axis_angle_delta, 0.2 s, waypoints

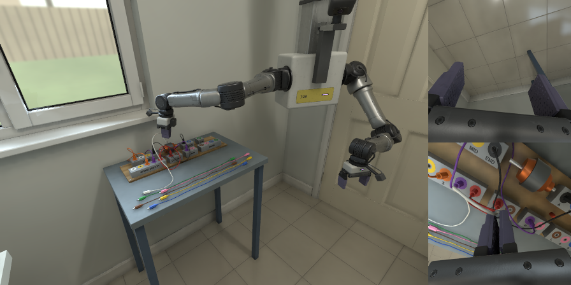R 119 -801 956, -5 -14 -99, -93 38 -1, 5. L 448 8 766, 0 0 -100, 0 -100 0, 94. Base. Camera 1133 -692 1371, -90 12 -43, 15 99 -5

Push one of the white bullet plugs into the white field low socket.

right position: 0.4 -5.2 -1.1; rotation: -0.74 0.33 -0.59 15.7; gripper: 0.0
left position: 0.0 0.0 0.0
base: 0.0 0.0 0.0
